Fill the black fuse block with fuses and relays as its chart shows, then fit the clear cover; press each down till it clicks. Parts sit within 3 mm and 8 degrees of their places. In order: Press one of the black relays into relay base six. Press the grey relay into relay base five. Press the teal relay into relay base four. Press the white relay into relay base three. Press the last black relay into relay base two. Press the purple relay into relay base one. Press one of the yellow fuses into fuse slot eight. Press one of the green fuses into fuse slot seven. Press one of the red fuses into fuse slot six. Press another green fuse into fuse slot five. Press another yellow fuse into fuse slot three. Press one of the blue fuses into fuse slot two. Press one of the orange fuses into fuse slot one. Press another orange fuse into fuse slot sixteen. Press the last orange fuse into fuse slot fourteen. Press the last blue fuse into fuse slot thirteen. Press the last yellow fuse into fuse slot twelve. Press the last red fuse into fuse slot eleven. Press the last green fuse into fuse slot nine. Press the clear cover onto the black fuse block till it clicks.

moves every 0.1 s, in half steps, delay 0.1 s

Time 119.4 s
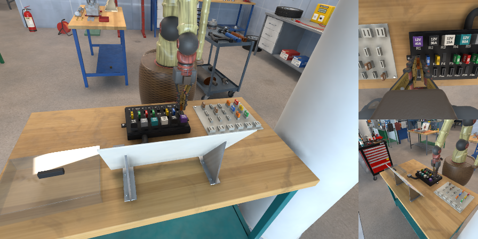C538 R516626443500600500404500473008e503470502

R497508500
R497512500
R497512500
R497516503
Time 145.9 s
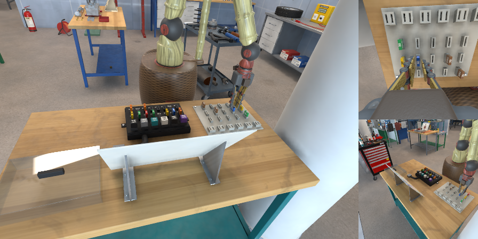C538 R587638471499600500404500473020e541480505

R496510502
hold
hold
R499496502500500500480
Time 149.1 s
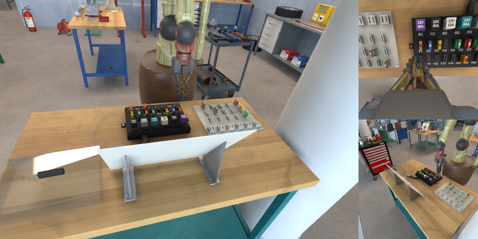C538 R509620454502600501404502473008e499465515

R391500479
R394502479499500504500
R405510481
R424518486
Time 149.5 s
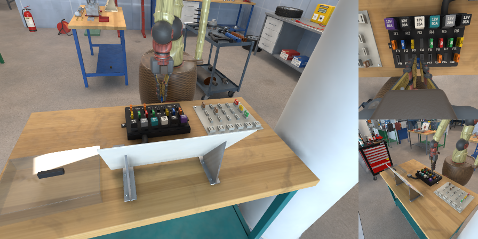C538 R487621449502600500404502473008e493467511

R453526493
R477526496
R493516499
hold
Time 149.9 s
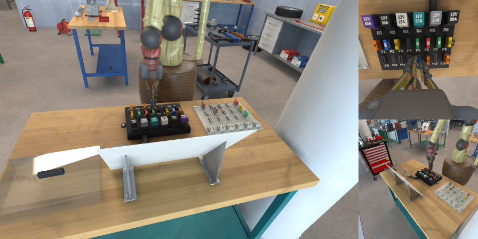C538 R481626448501600500404501473008e490469506

hold
hold
hold
R500504500
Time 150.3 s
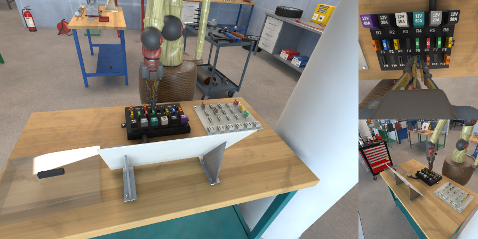C538 R481626448500600500404500473008e490469506

R500510500
R499512502
R500512503
R500514503499500502500
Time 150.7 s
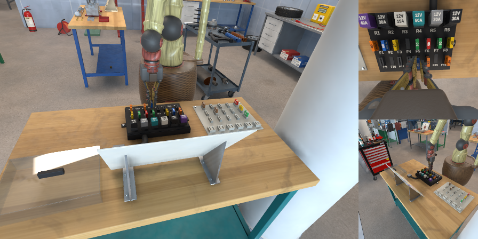C538 R481629448500600500404500473008e490470503

R499518502
R499522502
R499522502
R499520502
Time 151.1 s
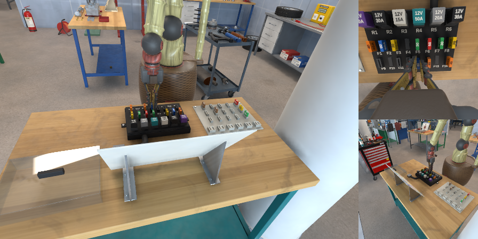C538 R481632448500600500404500473008e490472500

hold
hold
R499506502
R499498502500500500512
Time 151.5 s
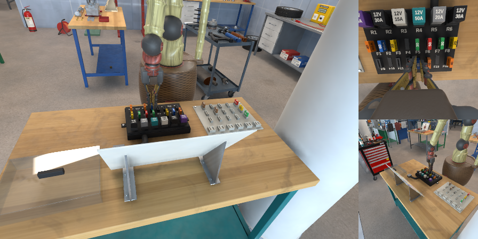C538 R481632448500600500404500473008e490472500

R499496502
hold
hold
hold
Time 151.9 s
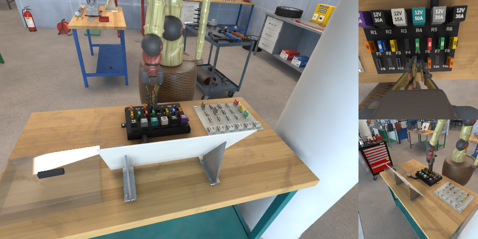C538 R481632448500600500404500473009e490472501

hold
hold
hold
R500494503
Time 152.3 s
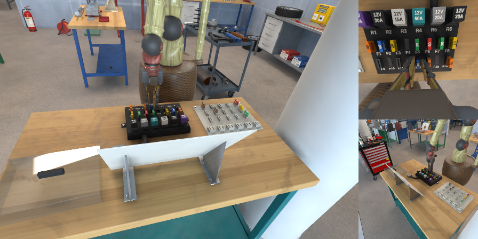C538 R481632448500600500404500473020e490472501

R500480503
R503464503
R520456507
R545460513
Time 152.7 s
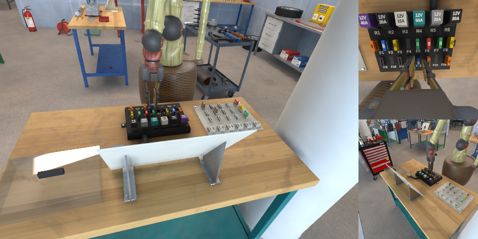C538 R483626448500600500404500473020e491469506

R576474519
R601486522
R611496525
R611500525
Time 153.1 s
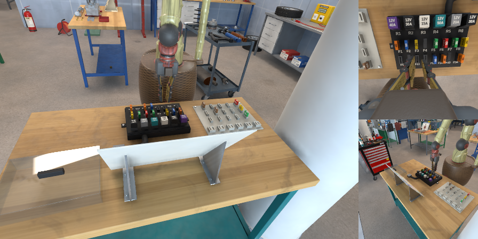C538 R502622452498600500404498473020e498466513

R611502525501500496500
R609502527
R609502527
R609502527
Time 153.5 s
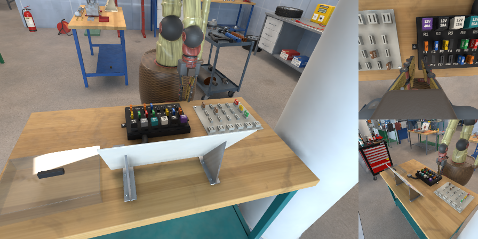C538 R525623458498600500404498473020e505467514

R611500525
R611500525
R609500527
R609502527
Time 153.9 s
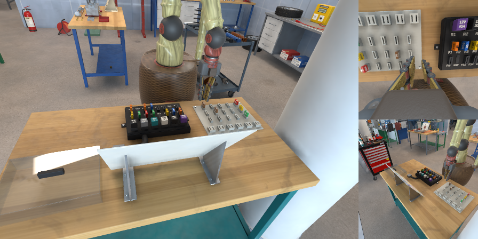C538 R549624463498600500404498473020e515468513

R611500525
R611500525
R611500525501500496500
R608502526
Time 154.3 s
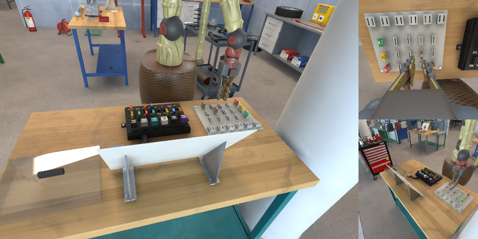C538 R572624468498600499404498473020e526471511

R608504526
R606510524501500496500
R591524521
R568536517
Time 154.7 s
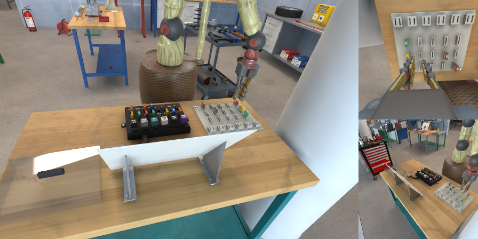C538 R594627473498600499404498473020e539476510

R536538510
R513532503
R500518500
hold
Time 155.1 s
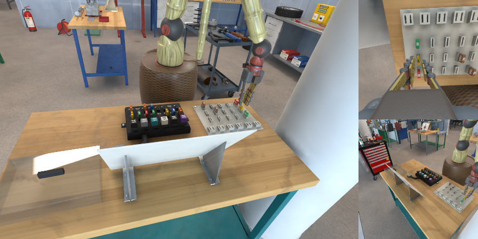C538 R599634474499600500404499473020e545480508

hold
hold
R497512503
R497526503
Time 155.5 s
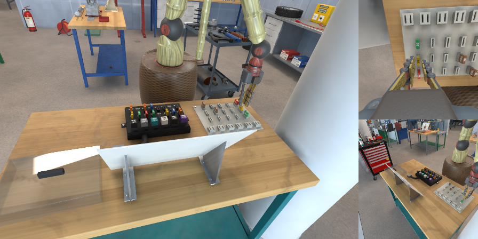C538 R599635474500600500404500473020e545481508

R497528503
R499520502
hold
R497500503
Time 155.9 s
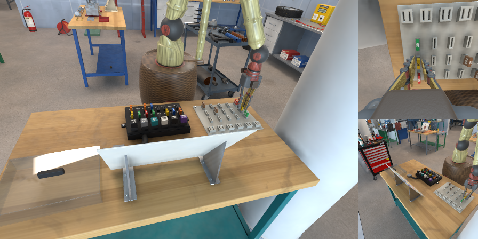C538 R599641474499600500404499473020e548484506

hold
R499498502500500500480
hold
R497496500
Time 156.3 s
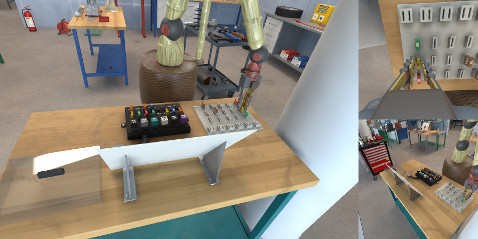C538 R599641474500600500404500473020e548484506

hold
hold
hold
hold
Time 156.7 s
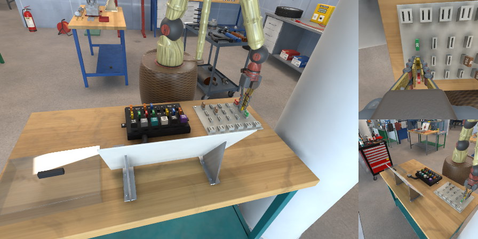C538 R599640474500600500404500473008e548484506

hold
R499494502
R499480502
R497460503
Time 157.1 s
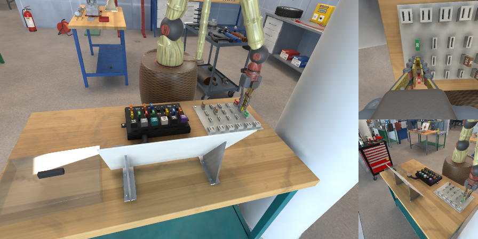C538 R599639474500600500404500473008e548483506

R495440503
R489426501
R463426494
R437436487
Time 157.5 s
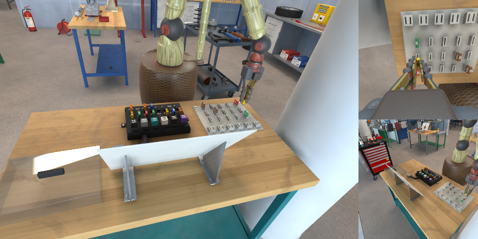C538 R596625474500600500404500473008e538475511

R410458482
R394478479
R388492479
R388498479
